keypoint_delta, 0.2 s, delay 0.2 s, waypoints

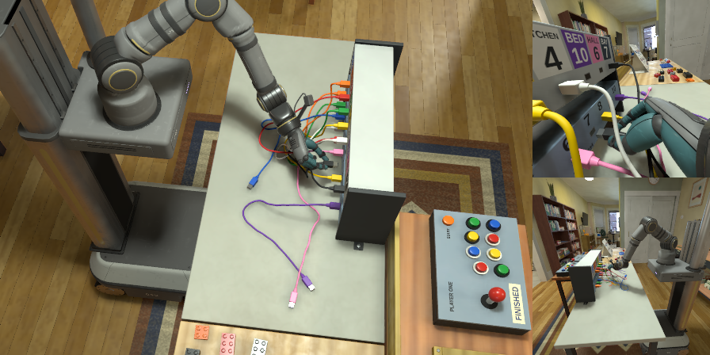R 155 1172 754, 80 58 -15, -19 0 -98, 4, tips 13 28 105, 13 51 106, 5 37 55. Base. Camera 1262, 0 86 52, 100 0 0

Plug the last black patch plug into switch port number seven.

R511497497498504496500504505t501507498i501492498m500500500 B500500500
